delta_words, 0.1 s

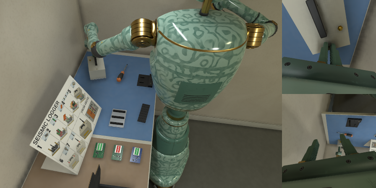R 383 648 1163, -47 85 22, 2 26 -96, 58. L -287 933 1174, -1 100 0, -95 -1 30, 8. Base. Camera 1040, 4 75 66, 100 -5 0

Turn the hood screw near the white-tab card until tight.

R right 0 L right 0 cw 24 close 7 B500500500
